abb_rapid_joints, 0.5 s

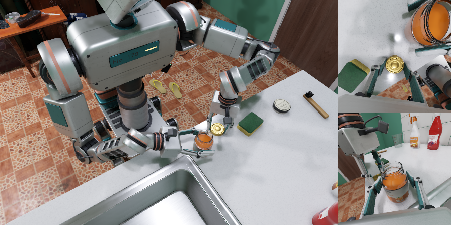R joints 31 6 -29 120 -152 78 -41, 540 83 53, 37 89 -27, 92 -39 0, 78. L joints 88 38 -70 114 -141 135 155, 494 182 19, 0 0 -100, -77 -64 0, 59. Torso joints 222. Camera 841 -278 807, -52 33 -79, 52 85 1
T_ROB_R: MoveAbsJ [30.6,5.6,-28.6,120.3,-152.4,78.2,-40.9], vmax, fine, tool0;
T_ROB_R: g_MoveTo 78.0;
T_ROB_L: MoveAbsJ [88.3,37.5,-69.9,114.1,-140.8,134.5,155.3], vmax, fine, tool0;
T_ROB_L: g_MoveTo 59.3;
Set_torso [222.2];

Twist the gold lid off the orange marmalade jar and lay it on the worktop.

T_ROB_R: g_MoveTo 101.9;
T_ROB_L: MoveAbsJ [88.2,37.5,-69.9,114.3,-140.9,134.4,155.4], vmax, fine, tool0;
T_ROB_L: g_MoveTo 87.5;
